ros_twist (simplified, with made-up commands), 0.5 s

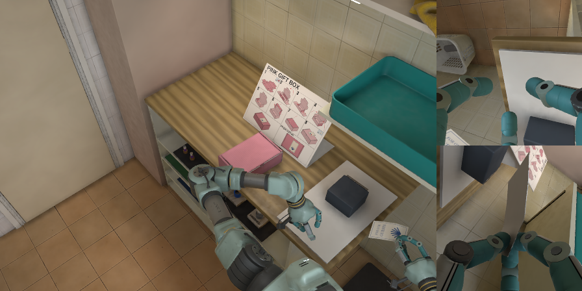R 549 29 993, 50 86 -12, 1 14 99, 0, tips 0 -7 147, 5 4 146, -6 4 146. L 371 259 961, 18 -38 -91, -38 82 -42, 40, tips 0 28 146, 24 -14 147, -24 -14 147. Base. Camera -254 -85 2191, 39 53 -76, 77 -63 -5

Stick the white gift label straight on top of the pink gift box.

right_twist: {linear: {x: 0.001, y: 0.000, z: 0.000}, angular: {x: 0.00, y: 0.00, z: 0.00}}
right_gripper: {position: 0.012}
right_thumb: {thumb_x: 0.000, thumb_y: 0.000, thumb_z: 0.000}
right_index: {index_x: 0.000, index_y: 0.000, index_z: 0.000}
right_middle: {middle_x: 0.000, middle_y: 0.000, middle_z: 0.000}
left_twist: {linear: {x: 0.001, y: 0.000, z: 0.000}, angular: {x: 0.00, y: 0.00, z: 0.00}}
left_gripper: {position: 0.040}
left_thumb: {thumb_x: 0.000, thumb_y: 0.000, thumb_z: 0.000}
left_index: {index_x: 0.000, index_y: 0.000, index_z: 0.000}
left_middle: {middle_x: 0.000, middle_y: 0.000, middle_z: 0.000}
cmd_vel: {linear: {x: -0.020, y: 0.199}, angular: {z: 0.000}}
